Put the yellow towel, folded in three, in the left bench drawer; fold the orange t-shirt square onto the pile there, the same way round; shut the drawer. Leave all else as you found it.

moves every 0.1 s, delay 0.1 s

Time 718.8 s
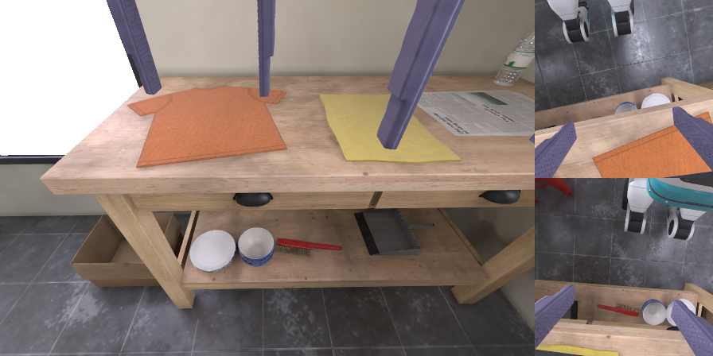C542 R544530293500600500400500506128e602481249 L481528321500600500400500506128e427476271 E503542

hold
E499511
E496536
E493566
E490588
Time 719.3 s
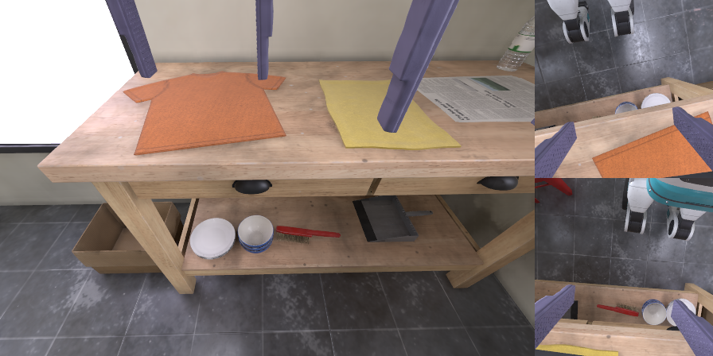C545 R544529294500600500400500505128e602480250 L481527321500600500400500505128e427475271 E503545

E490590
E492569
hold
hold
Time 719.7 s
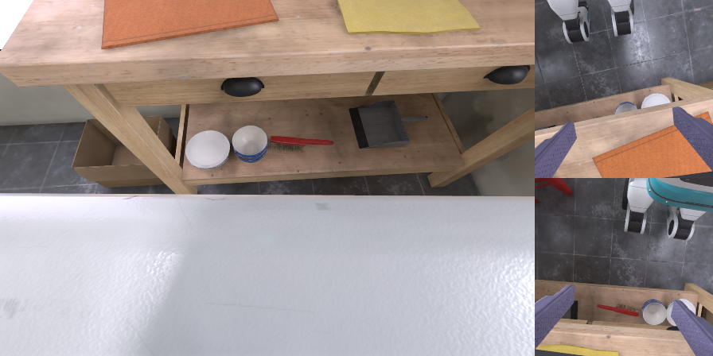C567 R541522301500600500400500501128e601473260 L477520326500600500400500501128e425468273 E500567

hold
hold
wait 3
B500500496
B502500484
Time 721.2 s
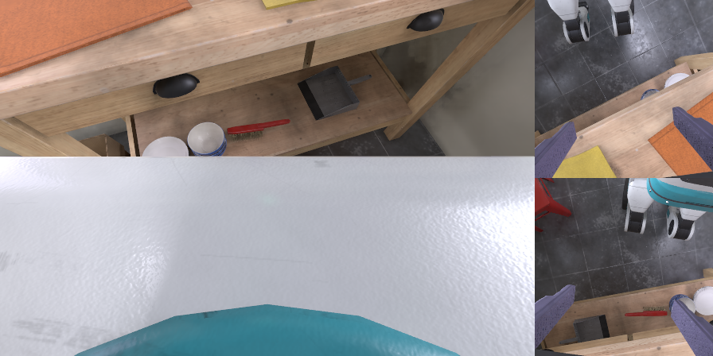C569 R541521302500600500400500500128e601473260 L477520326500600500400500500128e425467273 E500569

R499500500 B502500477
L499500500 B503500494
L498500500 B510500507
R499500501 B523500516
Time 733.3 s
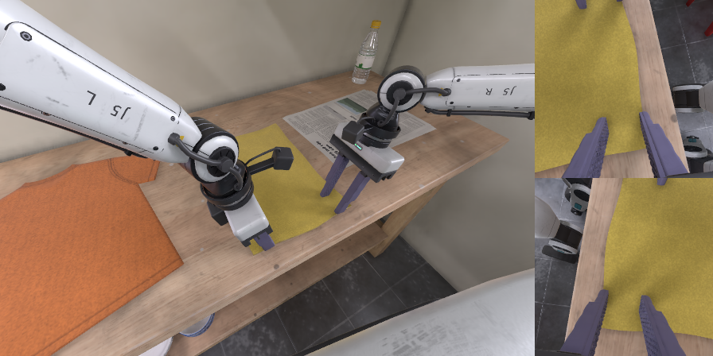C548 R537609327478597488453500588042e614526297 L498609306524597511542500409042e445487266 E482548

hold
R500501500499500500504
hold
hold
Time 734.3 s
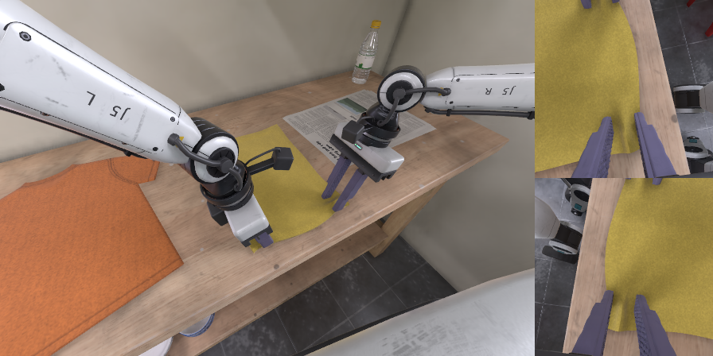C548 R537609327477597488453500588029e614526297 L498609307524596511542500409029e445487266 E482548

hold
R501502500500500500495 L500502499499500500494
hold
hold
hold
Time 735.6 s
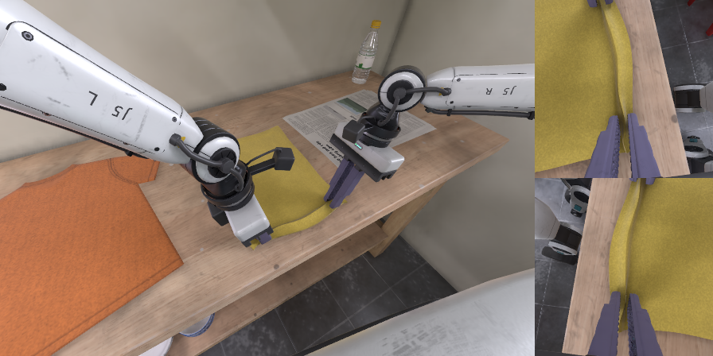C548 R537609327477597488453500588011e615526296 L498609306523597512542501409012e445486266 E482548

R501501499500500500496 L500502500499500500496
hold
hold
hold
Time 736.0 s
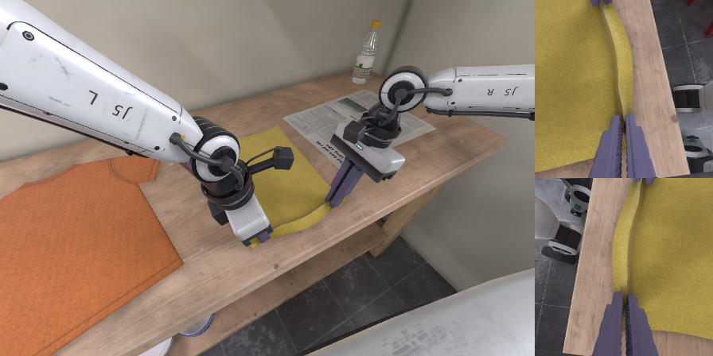C548 R537609327477597488453499588005e615526296 L498609307523597511542500409006e445487266 E482548

L500502499500500500495
hold
hold
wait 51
R501496500 L500496499
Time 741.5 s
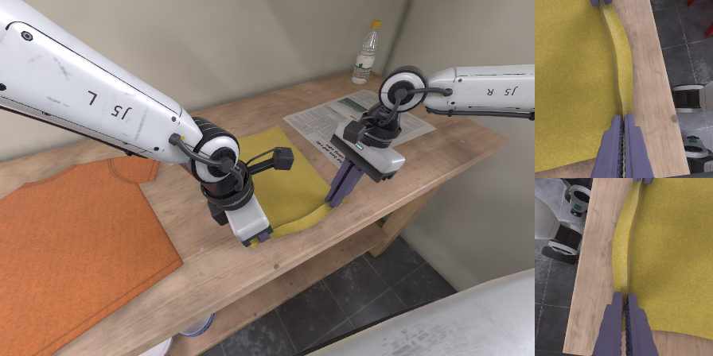C548 R537609327477597488453500588005e615526296 L498609306523597511542500409004e445487266 E482548

R501489499 L501489498
R501484498 L501484497
R502482496 L501482497
R502481495 L502482495
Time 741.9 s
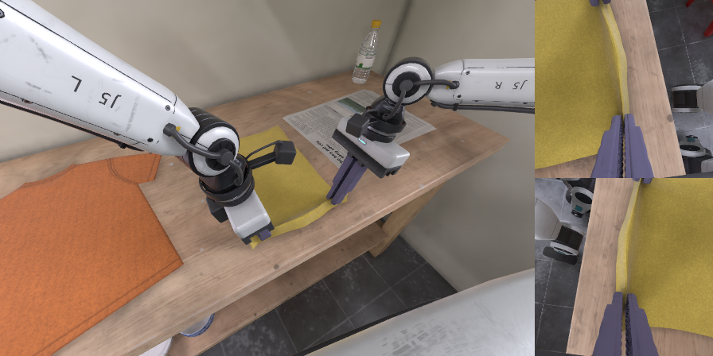C548 R537604326477597488453500588005e616526295 L498604306523597511542500409004e444484264 E482548

R502482495 L502482495
R503483494 L503483494
R504484492 L504484492
R504485491 L504485491
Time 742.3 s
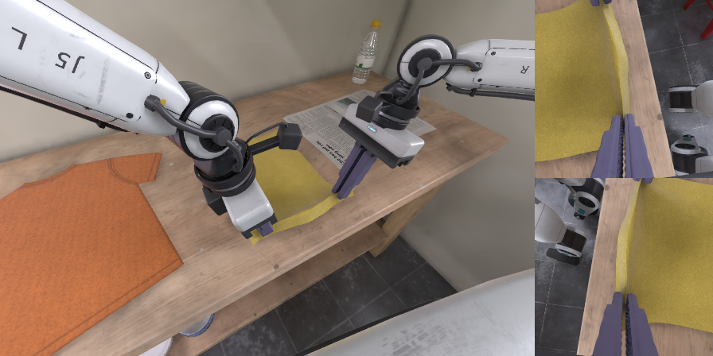C548 R538596324477597488453500588005e618525292 L499596303523597511542500409004e442480260 E482548

R504487490 L504486490
R504488490 L504488490
R504490490 L504490490
R505493491 L504493491
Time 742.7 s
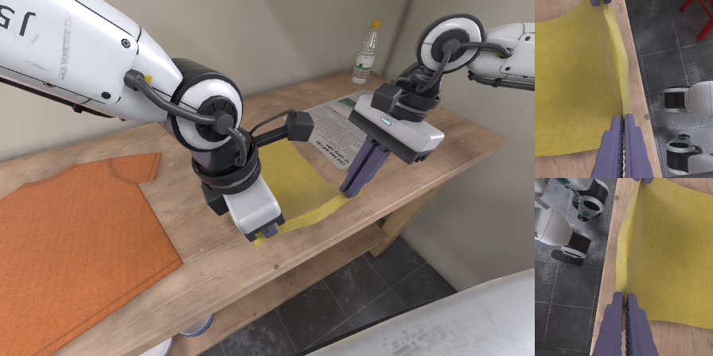C548 R540590320477597488453499588005e620525289 L501590299523597511542500409004e442476255 E482548

R504495493 L504495492
R502498496
hold
R500500500 L500500500
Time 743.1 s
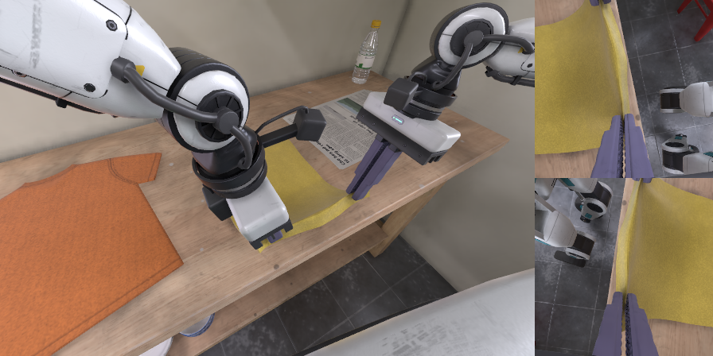C548 R542588316477597488453499588005e622526287 L502588296523597511542500409004e442474252 E482548

hold
hold
hold
R497500506498500499500 L497501506498500499500
R494501512496500498500e486486515 L494501512496500498500
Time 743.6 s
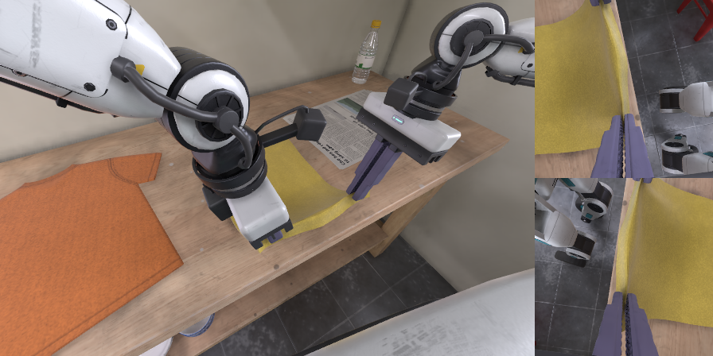C548 R542588316477597488453500588005e622526287 L502588296523597511542500409004e442474252 E482548

R491502516495500497500e482485519 L491501517495500498500
R491501517496500497500 L491501517495500498500
R492501517495500497495 L492501517495500497500
R491501518495500497500 L491501518495500497500
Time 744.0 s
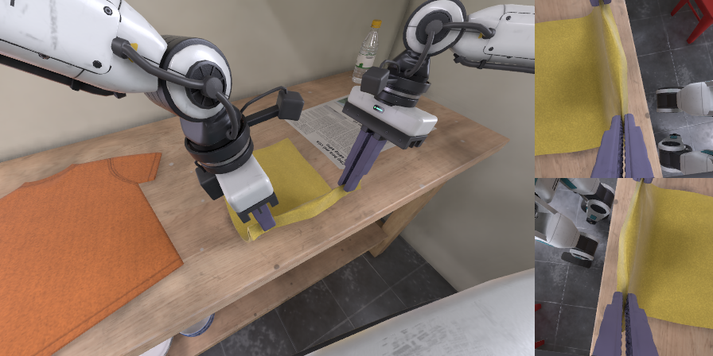C548 R538588323481596482453507588005e615521294 L499588302526596504542492409004e435480259 E482548

R491501519495500497500 L490501519495499498500
R492501517496500497500 L491502517495499498500
R492501515496500498500 L492501515495500498500
R493501514496501498500 L493500513496500498500
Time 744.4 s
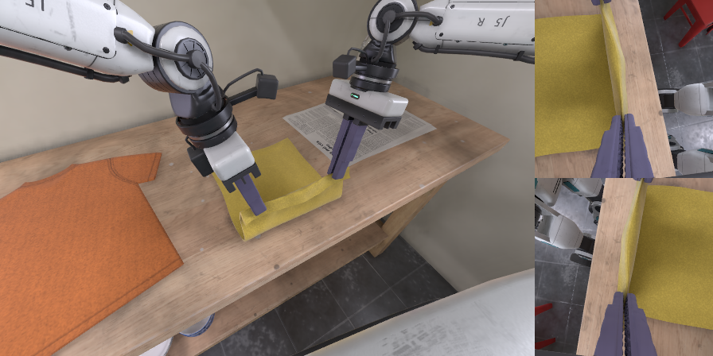C548 R535588330485595474453517587004e605518303 L495589310530595497542484411004e429487265 E482548

R496500508 L496500508
L499501502499500500500
L501500500
hold
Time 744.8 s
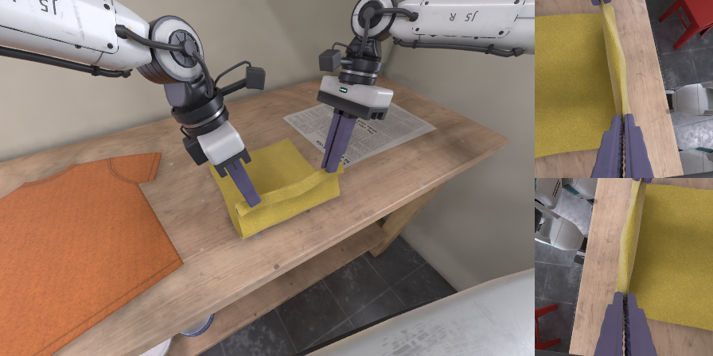C548 R533589334486595470454520587004e600517307 L493589314532595493542480411004e427491268 E482548

hold
hold
hold
hold
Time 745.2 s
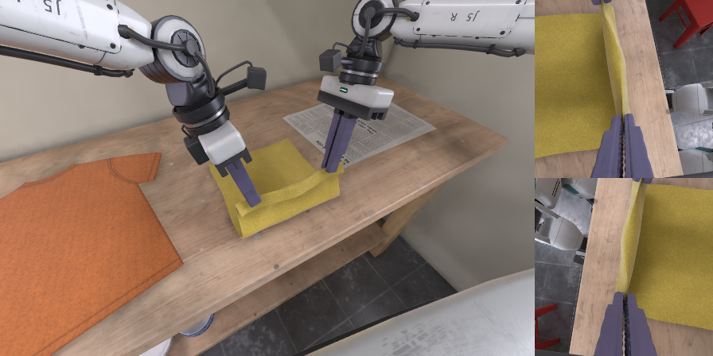C548 R533589334486595471455520587004e600518307 L493589314531595493542480411004e428491268 E482548

R498502505497500498500 L498501504497500498500
R496504509495500497500 L496503508495500497500
R494506511493499496500 L494506511494499496500
R494506512493499496500 L494507511493499496500
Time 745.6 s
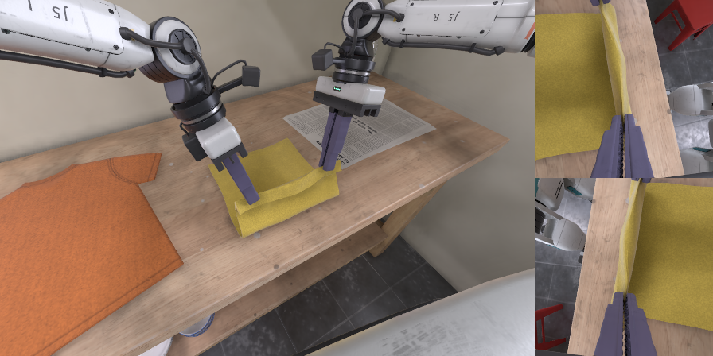C548 R532590337489593466455526585004e596518309 L492590316534593489541474412004e427495270 E482548

R494507512493500496500 L494508511492500495500
R494509512492501495500 L494509511492500495500e495530514
R495511511492500495500 L495510510492499495500e497530513
R495512509492500496500 L495511509492499496500e500529511
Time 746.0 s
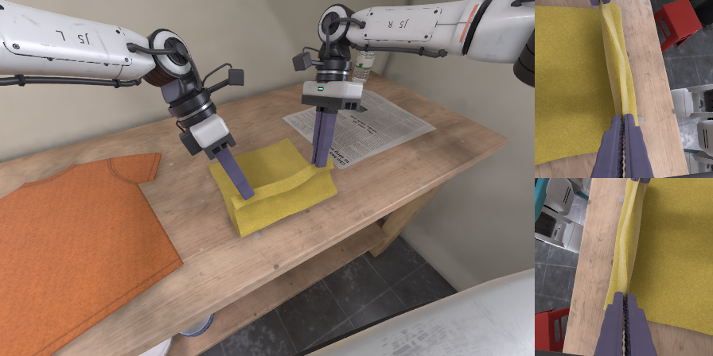C548 R529593342495589455457539581004e583521316 L490593321541589478539461417004e424506276 E482548

R496513507493500496500 L496513508492499496500e503529510
R497514507493500496500 L497514506493499496500
R497514506494500496500 L497514505494499496500
R498514504494500496500 L498513504494500497500e503530506
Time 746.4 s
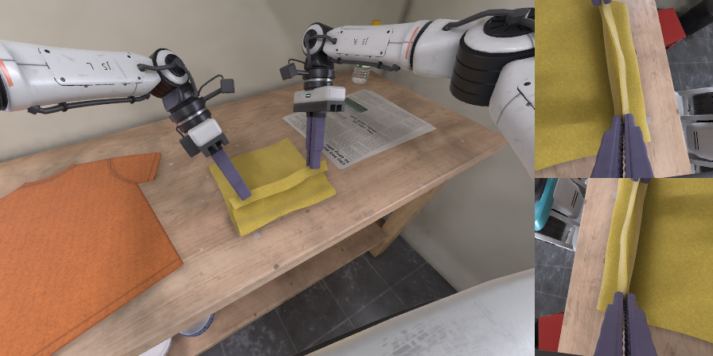C548 R527599346499583445460550576004e569527320 L488599324547583469538450422004e425519281 E482548

R499512503495500496500 L499512503495500497500e504528506
R499510502496500497500 L499511502496499498500e506517504
R500506500 L499506501e504509503
L500502500499500500500e502505501
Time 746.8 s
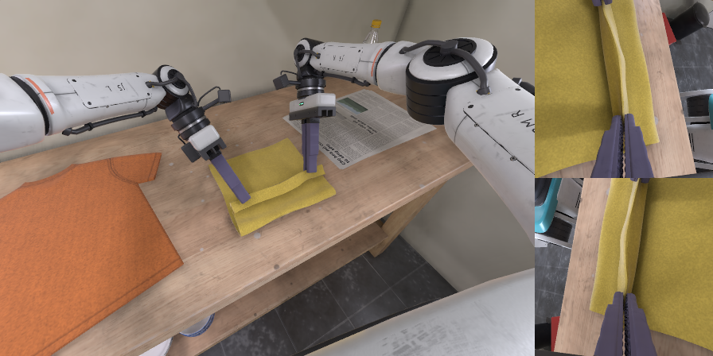C548 R526604347503579439462557573003e558535322 L487604326550579464536443426004e427529283 E482548

Le501501500
hold
R500500500500500500510 L500499500500500499510
R500500500500500500506 L500499500500500500506
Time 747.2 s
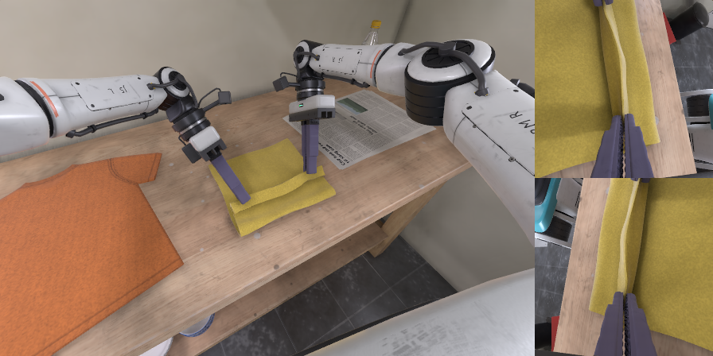C548 R527604347503579439462557573003e557535322 L487604326550579464536443426004e428530283 E482548

R500498501499500500515 L499499500500500500515
L499499501
R499499500500499500519 L499498501499500500524
R499498500
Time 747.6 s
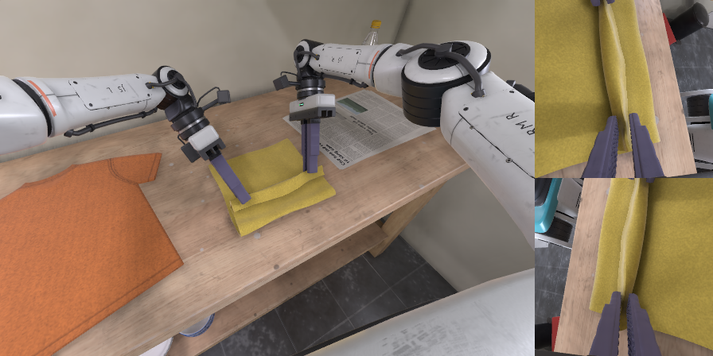C548 R527604347503579439462557573011e557536322 L487604326550579464536443426026e427530283 E482548

R499498501 L500499501500500500500
R498499504502500501500 L499499504502500500500
R496500507503500502500 L497499508504500501500
R495500510504501502500 L495500510505500502500
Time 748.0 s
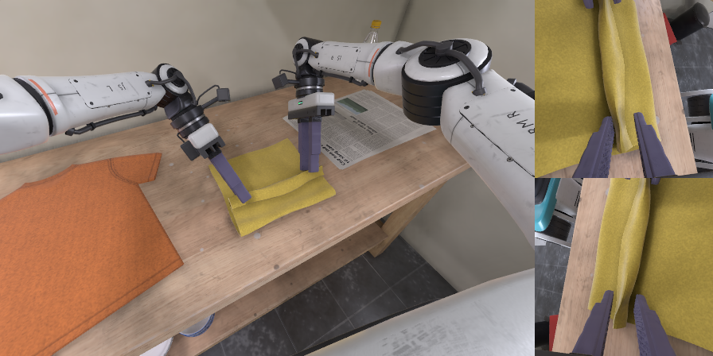C548 R526603348502580441461555573028e556535322 L487603327550579465536444425028e428530283 E482548

R494501512506500503500 L494500511506500502500
R494500514507500503500 L493500513507500503500
R493500514507500504500 L493500514507499503500
R492500514507500504500 L493500515507499503500
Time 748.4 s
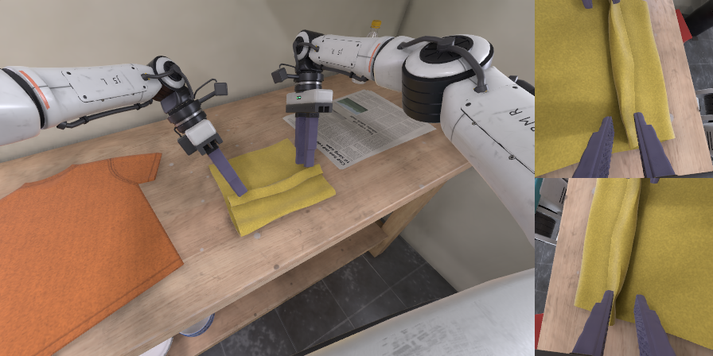C548 R524603353499585447459548577028e556534322 L484603332547583472538452421028e427528283 E482548

R493500515507500504500 L492500516508500503500
R493500516507500504500 L493499516508500503500
R493500515507500503500 L492500514507499503500
R492499514506500503500 L493500514507499502500
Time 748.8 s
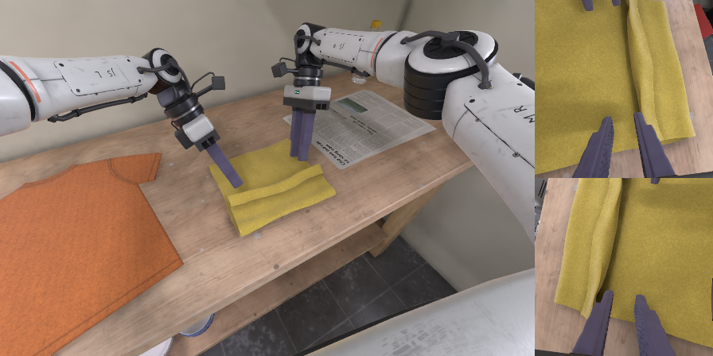C548 R520603359494590456456537582028e556533322 L481603339544588482540463416028e427526282 E482548

R493499513506500503500 L494500513506500502500
R495500510505500503500 L495500510505500502500
R496500509504500503500 L496499508504500502500
L497499505503500501500
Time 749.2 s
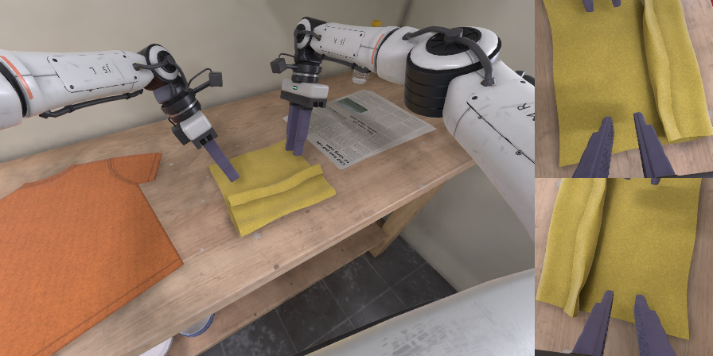C548 R518603365490593464455528585028e556532321 L479603344541591490542472414028e426524282 E482548

R499501501501500500500
hold
hold
hold
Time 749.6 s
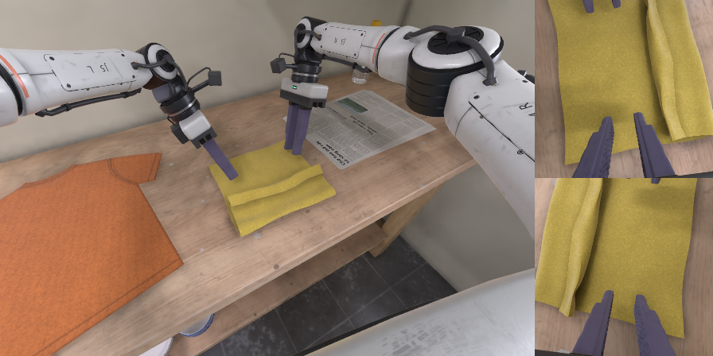C548 R517603366489593466455526585028e556532322 L478603345540591492542474413028e426524282 E482548

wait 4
R500496499501500501496 L500496499501500501497
R501491498503500501491 L501492497502500502500
R503489495504500501500e523481497 L502490495503500503500e498481495
R504489493504500502485 L503489493503500503488
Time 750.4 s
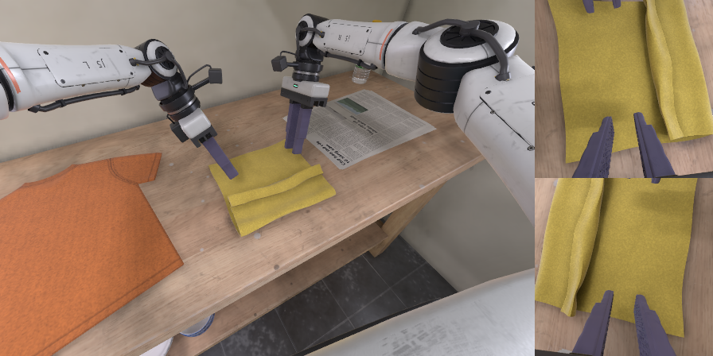C548 R517601366488594468454524586028e560529321 L478601345539592494542476413025e425521281 E482548

R504491491504500502500 L504490490504500503500
R506493488505500502496 L505493488504500504497
R509497481506500502500 L509497482505500505500
R512499475508500503500 L514500476506500505500
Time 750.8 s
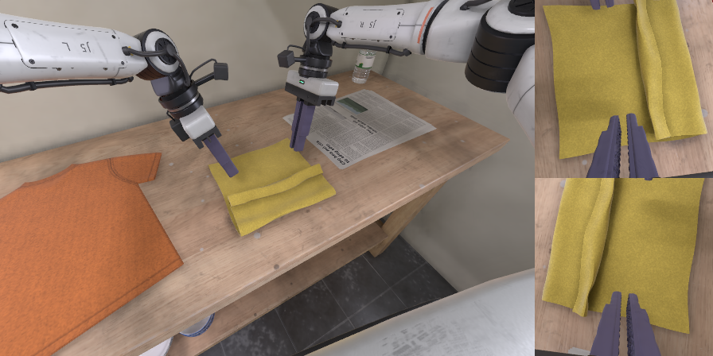C548 R519597361486596475454516587009e573522319 L480597341534594499543484411009e423511278 E482548

R515500467508500503500 L518501470507500505500
R516501463507500503491 L520501468507500506491
R513503468507500503500 L518502471506501506500e523469486
R510503476507499503500 L513503478505501505500
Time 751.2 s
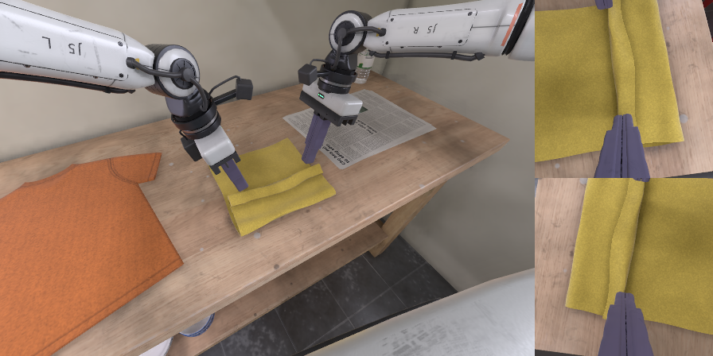C548 R524597350483597486454505589000e594518310 L486597330527596508544495411000e426497272 E482548

R506506485505499502500 L507506487504500504500
R502511492502500501500e509501494 L503510494503500502500
R501515496501500501500 L501515497502500501500
R501517498502499501500 L500517498501500502500
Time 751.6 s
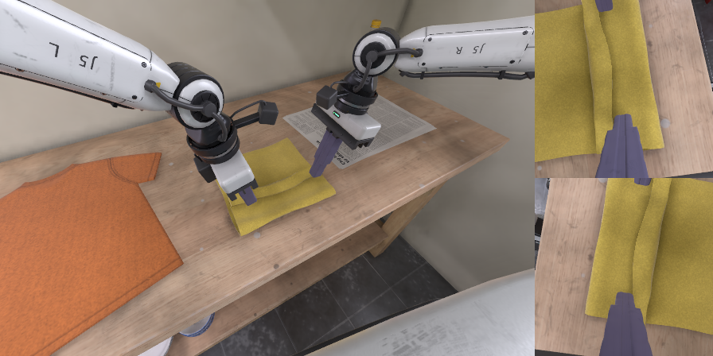C548 R528600341479598496454494588000e604518304 L491600322520597516544506410000e435490268 E482548

R501517499 L501517498501500502500e506506506
R501515500501500501500 L500515499e501508507
R500509500 L500509500e500505504
Le500502501
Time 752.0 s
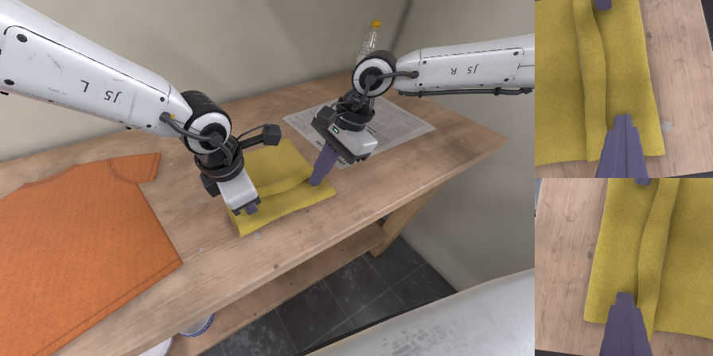C548 R528607340477597498453491588000e605521304 L491607321518597518544509411000e437492270 E482548

hold
L500501500
R500501500500500500510 L500501500501500500510
R500501500500500500508 L500501500501500500508
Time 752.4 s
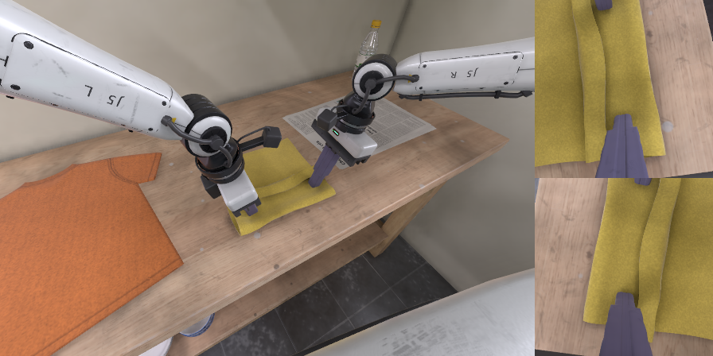C548 R528608340477597498453491588000e605521304 L491608321518597518544509411000e437493271 E482548

hold
hold
hold
hold
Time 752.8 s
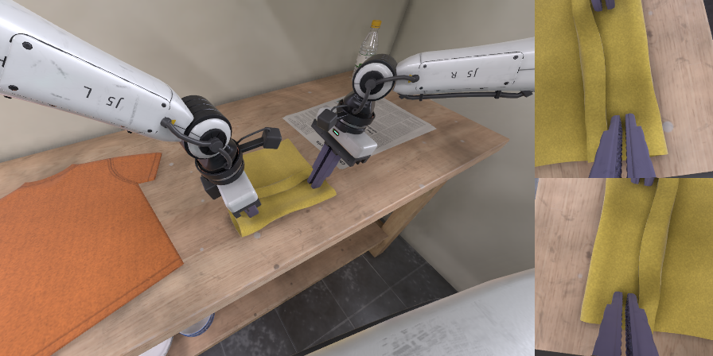C548 R528608341477597498453490588006e605521304 L491608321518596519544510411006e438492270 E482548

R500501500500500500507 L500501500500500500506
R499501501501500500500 L499501502501500501500
R499501502503500501513 L498500503503500502512e502499500
R499500502505500502500 L498499504505500503500e507495497
R499500502506500503500 L499500503506500503500e512493495
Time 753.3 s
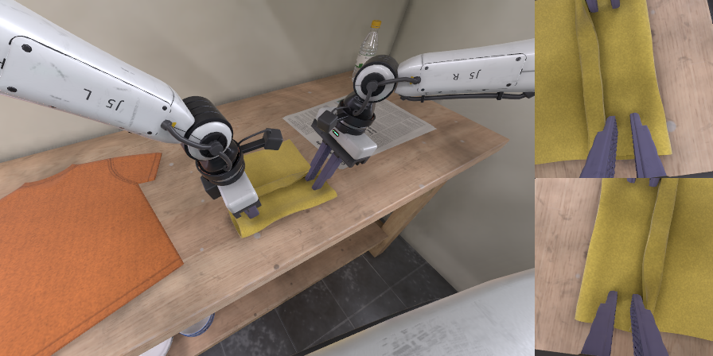C548 R528608341476597502454487588019e606521303 L491608322516596522544513411018e438492270 E482548

R499500502504500503500e508507495 Le500500499
Le483510506
Le475516509
R500501501 Le472521510
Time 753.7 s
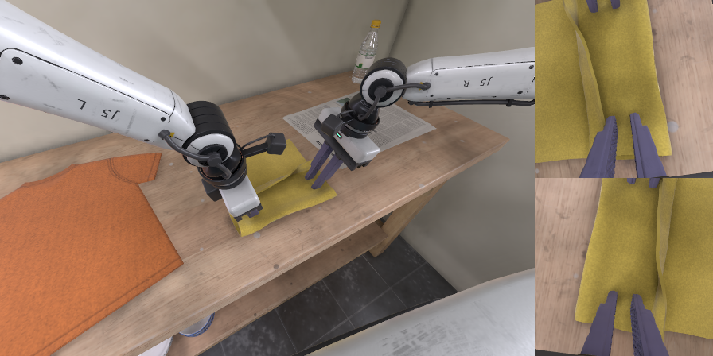C548 R528607341473596506454482587019e609523301 L490607322514595526543518412018e437492270 E482548

Le471525510
Le472528509
Le474531508
R500501501 Le476534508
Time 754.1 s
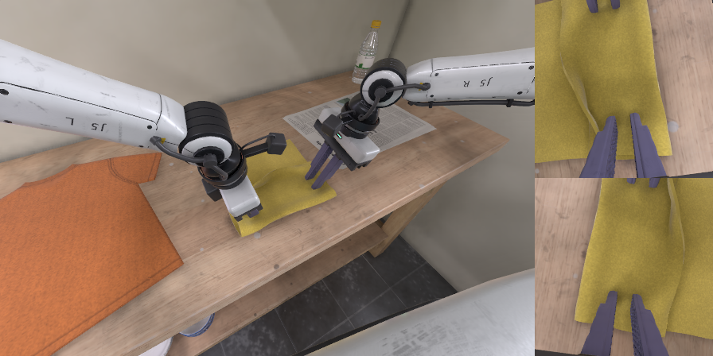C548 R528607342473596506454482587019e609523301 L491607322514595526543518412018e425502275 E482548

R500501501501500500506 L499501501502500501506e480532506
R500500502505500502500 L499500502505500503500e489519503
R499499503507500504512 L498499503507500504513
R499499504506500503500 L498499504506500503500
